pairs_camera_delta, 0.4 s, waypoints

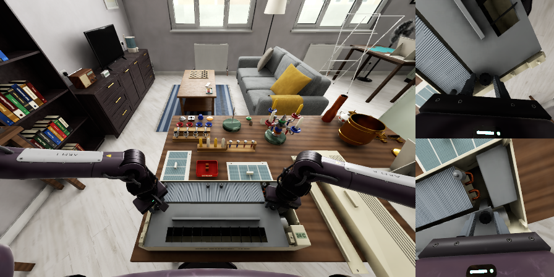R 276 286 589, 0 70 71, 96 19 -19, 40. L -211 285 590, 0 71 71, -67 53 -53, 40. Base. Head 0 45. Camera 752, 0 -70 -71

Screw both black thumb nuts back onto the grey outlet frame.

R: position x=+1 y=-1 z=+0 rotation rx=-0.2 ry=-15.4 rz=-15.5 | L: position x=+1 y=+0 z=-1 rotation rx=-0.1 ry=-15.6 rz=-15.6
